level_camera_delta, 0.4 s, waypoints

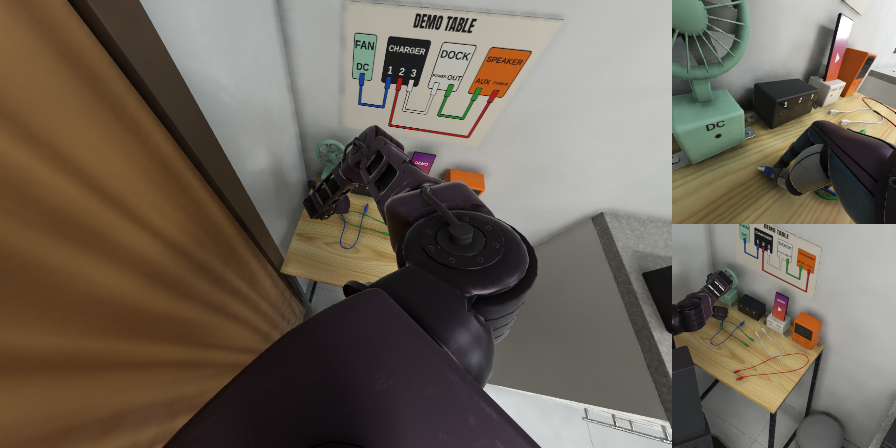R 4 694 485, -16 88 44, 96 3 28, 0, tips 13 33 103, 15 41 105, 5 37 57, -9 35 51, -18 34 46. Base. Head -42 60. Camera 1560, 0 87 50, 100 0 0

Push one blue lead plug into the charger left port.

R499500501499500500500t500507498i501492497m500500500r501499500l500500500 B500500501 E501500
